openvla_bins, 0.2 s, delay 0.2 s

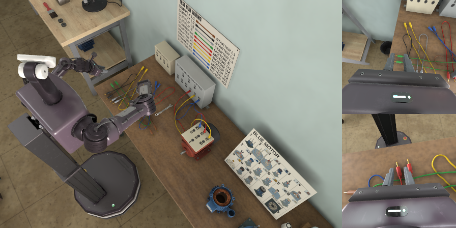R -245 25 1697, -48 67 57, -54 -73 41, 27. L -430 -287 1677, 46 -4 89, 67 67 -31, 24. Base. Camera 1520, 0 -49 -87

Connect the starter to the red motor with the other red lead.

128 129 128 128 128 128 63 128 128 128 128 128 128 56 128 128 128
